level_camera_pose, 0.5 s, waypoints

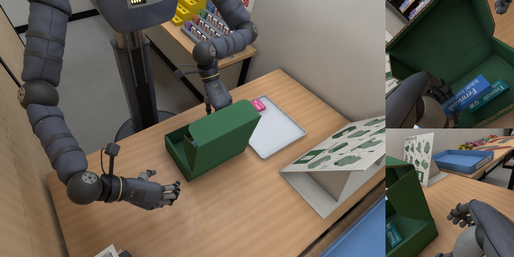R -59 623 292, 34 69 63, 88 0 -48, 64, tips 15 7 124, 21 87 126, 4 86 125, -13 87 121, -28 89 109. L 95 622 531, 0 100 0, -53 1 85, 23, tips 15 -28 125, 20 -66 125, 4 -66 125, -12 -64 122, -27 -64 109. Base. Camera 734, 3 79 61, 100 -4 0
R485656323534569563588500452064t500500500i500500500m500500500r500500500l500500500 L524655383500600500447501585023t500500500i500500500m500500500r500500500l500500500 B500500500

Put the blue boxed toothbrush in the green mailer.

Rt500501500 L519666362504600493447508585009t499489497i500506499m500503499r500503499l500499500
